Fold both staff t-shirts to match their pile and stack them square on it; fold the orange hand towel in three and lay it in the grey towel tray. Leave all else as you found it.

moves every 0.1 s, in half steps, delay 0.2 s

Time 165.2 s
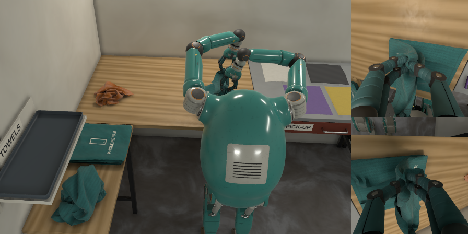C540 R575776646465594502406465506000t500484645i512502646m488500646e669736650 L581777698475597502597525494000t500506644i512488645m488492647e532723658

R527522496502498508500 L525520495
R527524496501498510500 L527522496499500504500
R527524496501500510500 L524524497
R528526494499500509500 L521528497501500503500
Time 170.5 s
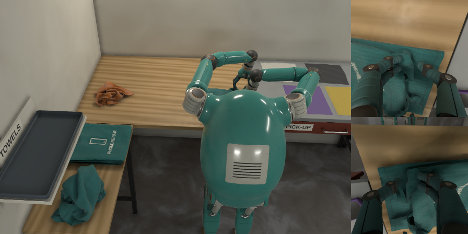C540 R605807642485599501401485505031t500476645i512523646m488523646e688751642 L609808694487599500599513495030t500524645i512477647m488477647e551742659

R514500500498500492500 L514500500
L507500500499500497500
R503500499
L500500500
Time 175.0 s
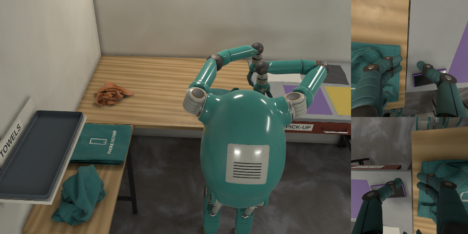C540 R624794641511599500401511505031t500476645i512523646m488523646e693738638 L628795694512599500599488494030t500524645i512477647m488477647e556739657

R437480501501502517500 L434480509499500516500
R430486501e449492531 L428484510501500510500
R427488502501500503500e435490536 L427488509
R427492502e426492535 L425492508
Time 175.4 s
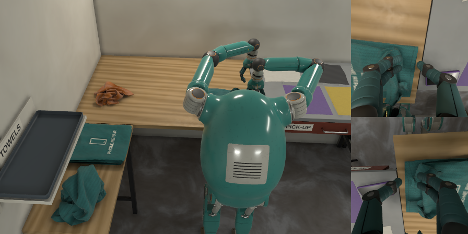C540 R609789641501600500400501505031t500476645i512523646m488523646e685737643 L612791696500600500600500495030t500524645i512477647m488477647e549735658

R428494500e427494531 L428494508
R432496501e429492525 L432496508
R437496501e436496520 L436498506
R441496502 L443496503
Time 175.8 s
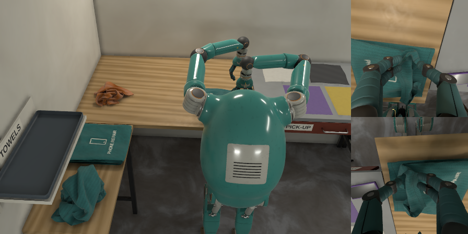C540 R594788641501600500400501505031t500476645i512523646m488523646e669735650 L596789698500600500600500495030t500524645i512477647m488477647e533733661

R451500501 L453498502
R471500500 L472498503
hold
hold
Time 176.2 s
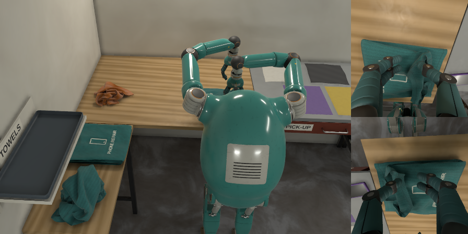C540 R585788641501600500400501505031t500476645i512523646m488523646e659735652 L588789699501600500600499495030t500524645i512477647m488477647e523733660

hold
R491502503 L489504491e487494498
R478506507 L480506482e473494497
R473510508 L474508478e469494496
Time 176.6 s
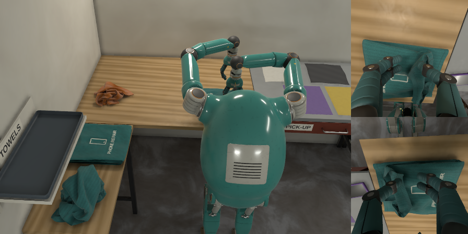C540 R584788641501600500400501505031t500476645i512523646m488523646e658735653 L588789698500600500600500495030t500524645i512477647m488477647e522732660

R475512510 L474510481e469498496
R476516508 L475516479
R477518509 L477520477
R480516508 L478516478
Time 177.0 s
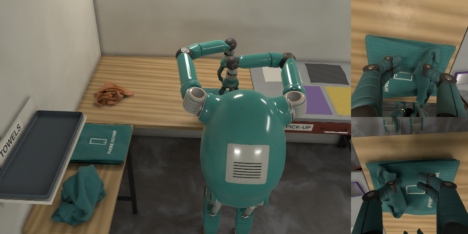C540 R579791643501600500400501505031t500476645i512523646m488523646e653736653 L582792693500600500600500495030t500524645i512477647m488477647e515732659

R481522507 L482522481
R487524506 L486524481
R491528506 L490528482
R494536506 L493536481
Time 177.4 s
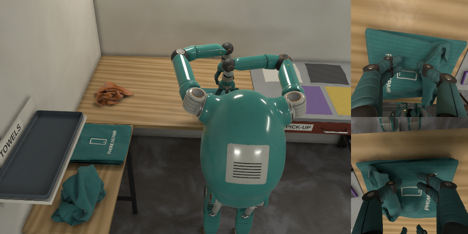C540 R575796645501600500400501505031t500476645i512523646m488523646e649739654 L578797688500600500600500495030t500524645i512477647m488477647e509734658

R497544505 L496544481
R499544504 L495544485
R501534503 L499534490
R510520499 L509520494
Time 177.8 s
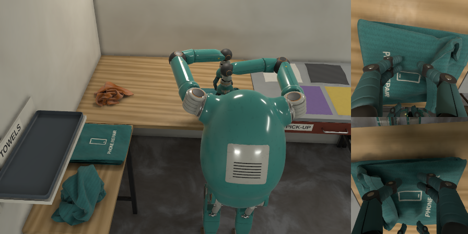C540 R574804646501600500400501505031t500476645i512523646m488523646e648744654 L577805685500600500600500495030t500524645i512477647m488477647e507738659

R523506498 L524506497
R540500498 L540500498
R554500498 L554498498
R562500497 L562500497
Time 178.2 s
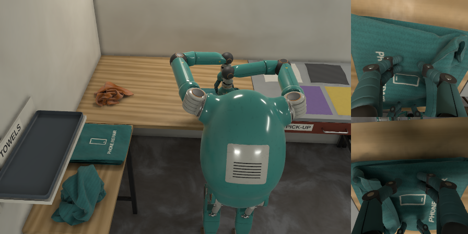C540 R580806646501600500400501505031t500476645i512523646m488523646e653746654 L583807684500600500600500495030t500524645i512477647m488477647e511739660

R563500496e565492488 L563500496
R558500495 L558500495
R553500496 L553500496
R550500497 L552500498
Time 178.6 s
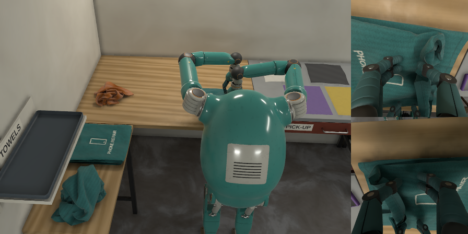C540 R593806645500600500400500505031t500476645i512523646m488523646e666745652 L596807683500600500600500495030t500524645i512477647m488477647e523740661

R550500497 L552500498
R550500497 L550500497
R550502497 L550502497
R548502496 L550504497
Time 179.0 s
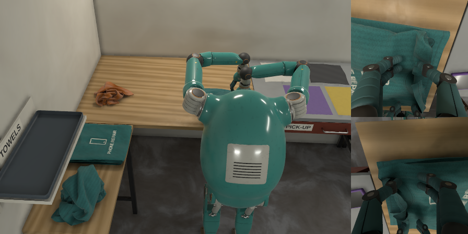C540 R604806645501600500400501505031t500476645i512523646m488523646e677745648 L607807683500600500600500495030t500524645i512477647m488477647e534741662

R548504496 L550504497
R547506498 L547506498
R547508498 L545508496
R545508496500500500500 L545508496
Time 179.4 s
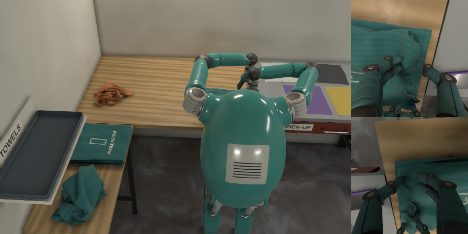C540 R613807644501600500400501505031t500476645i512523646m488523646e688745642 L616808682500600500600500495030t500524645i512477647m488477647e545743660

R544506498 L547506498
R549504499e546488463 L550504497
R550502497 L550502497
R538502496 L538500496
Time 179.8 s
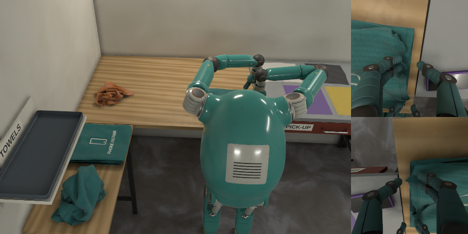C540 R625809644500600500400500505031t500476645i512523646m488523646e697744635 L628810681500600500600500495030t500524645i512477647m488477647e556744657

R524500499 L523500498
R509492501 L511492502
R502484501 L502484501
R497474501 L498474499
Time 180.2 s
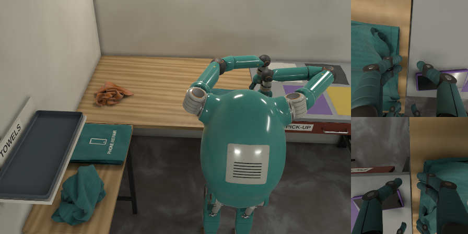C540 R629808643501600500400501505031t500476645i512523646m488523646e702742631 L632809681500600500600500495030t500524645i512477647m488477647e563745654

R497468501 L497468501
R496464499 L494462501
R493460500 L493460500
R492458502 L490458501
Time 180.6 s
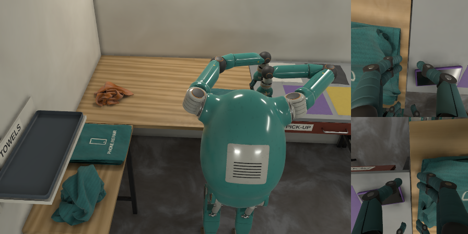C540 R629802643501600500400501505031t500476645i512523646m488523646e702739630 L632803681500600500600500495030t500524645i512477647m488477647e562741654

R492462502 L490462501
R493476500 L494476501
hold
R500500500 L500500500
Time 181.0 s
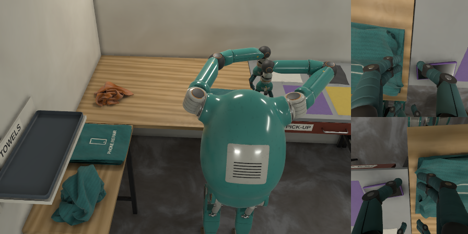C540 R627794643501600500400501505031t500476645i512523646m488523646e701735631 L630795681500600500600500495030t500524645i512477647m488477647e560737655

hold
R499500502t500495500i500505500m500505500 L497500501t500504500i500496500m500496500
R491500503t500487500i500513500m500513500 L488500504t500513500i500487500m500488500
R481500504t500479500i500521500m500521500 L476502508t500521500i500480500m500480500
R475502505t500477500i500523500m500523500 L465502510t500523500i500476500m500476500
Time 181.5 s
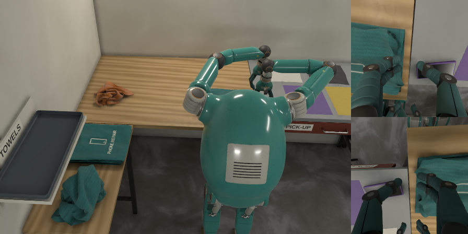C540 R626794644501600500400501505039t500471646i512527646m488527646e700735632 L629795682500600500600500495038t500528646i512473647m488473647e559737655

R472502506 L461502512t500517500
R470500506 L458502513
R467500507m500504500e470494523 L456502512
R466502508 L453502512e455494511
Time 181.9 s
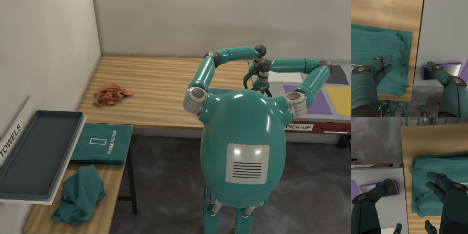C540 R620794645501600500400501505083t500449646i512549647m488549646e694736637 L621795684500600500600500495082t500550646i512451647m488451647e550736658

R464502507 L451502513
R462504506 L448502514
R460504507 L447506511
R456506509 L445506511
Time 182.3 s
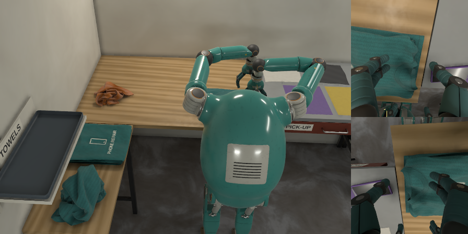C540 R612795646501600500400501505085t500449646i512550646m488550646e687736642 L610796687500600500600500495085t500552646i512450647m488450647e540736660

R453508510 L440508511
R451512509 L438512510
R450514507 L440516508
R452518507 L442520507
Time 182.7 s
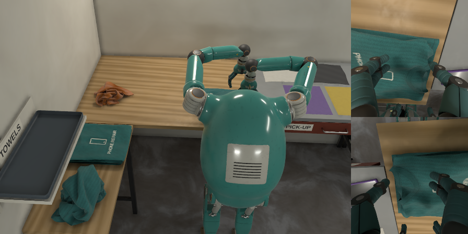C540 R604796648501600500400501505085t500448646i512550646m488550646e677738647 L599797689500600500600500495085t500552646i512450647m488450647e528736661

R460520507 L450520507
R470522506 L462520506
R478524505 L472522506
R483528503 L483528503
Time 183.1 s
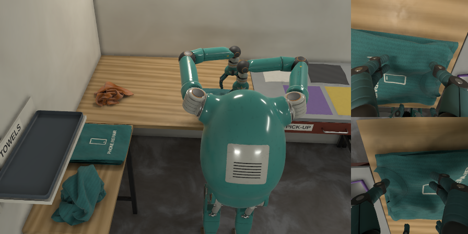C540 R594800649501600500400501505085t500448646i512550646m488550646e668741651 L588801690500600500600500495085t500552646i512450647m488450647e518738661

R489532502 L488532504
R493534503 L493534503
R496532502 L496530502
R500520500 L500520500
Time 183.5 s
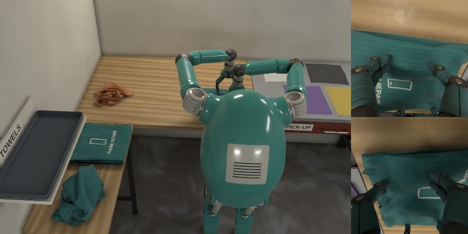C540 R591806650501600500400501505085t500448646i512550646m488550646e665745652 L584808691500600500600500495085t500552646i512450647m488449647e516742661

hold
R500500500 L500500500
hold
hold
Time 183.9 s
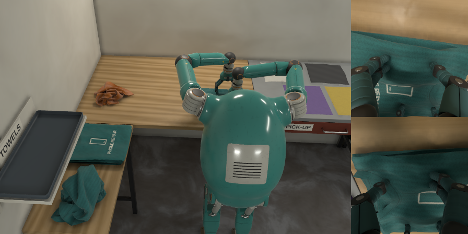C540 R591810650501600500400501505085t500448646i512550646m488550646e665746652 L584811691500600500600500495085t500552646i512450647m488449647e516743661

R500502500 L500502500
R500504500 L500504500
R500504500 L500506500
R500504500 L500506500
R500504500 L500504500
